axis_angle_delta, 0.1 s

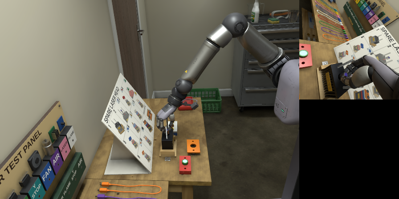R 555 -61 109, 0 0 -100, 92 40 0, 9, tips 13 26 104, 18 49 105, 3 47 106, -11 42 102. Base. Camera 586 770 734, 3 -87 -49, -100 2 -10

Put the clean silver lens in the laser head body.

position: -0.1 0.0 -0.4; gripper: 0.0; thumb: -0.1 0.7 -0.2; index: 0.0 -0.3 -0.1; middle: 0.1 -0.5 -0.2; ring: 0.0 0.0 0.0
base: 0.0 0.0 0.0
